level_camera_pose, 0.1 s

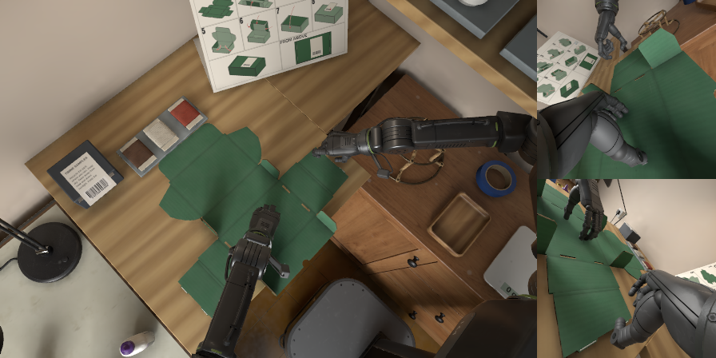R 208 908 349, -21 98 3, -97 -21 10, 25, tips 13 13 91, 13 65 91, 5 37 62, -9 34 56, -18 33 50. L 54 928 162, -2 100 2, -37 1 -93, 66, tips 12 0 104, 17 -78 106, 3 -79 105, -11 -79 102, -23 -80 90. Base. Camera 943, 6 95 30, 100 -6 0
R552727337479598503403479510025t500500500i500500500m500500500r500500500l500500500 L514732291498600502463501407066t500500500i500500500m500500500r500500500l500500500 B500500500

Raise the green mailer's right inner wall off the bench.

R554735340479598503403479510025t501500499i500499500m500500499r499500500l500500501 L514735291498600501463500407051t503491501m499494501
